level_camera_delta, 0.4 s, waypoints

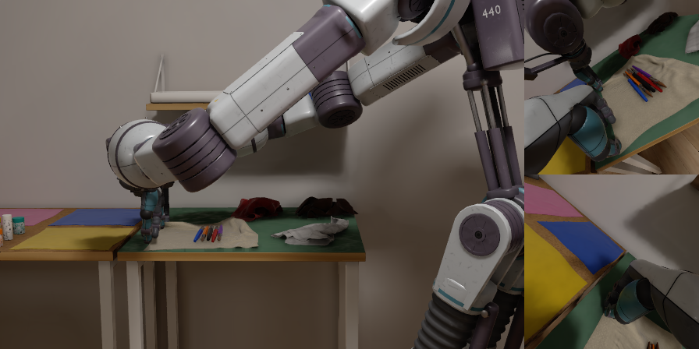R -284 417 2048, 0 100 1, -17 -1 99, 0, tips 22 47 154, 30 62 155, 6 60 155. L -283 406 1840, 0 100 1, -3 1 -100, 35, tips 22 -31 153, 30 -86 154, 6 -87 154. Base. Camera 1202, 0 14 99, 100 1 0

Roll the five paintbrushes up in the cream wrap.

R500499499500499500500t502521493i499487495m500495497 L500504502500500500502t500501500i500499500m500499500 B500500500
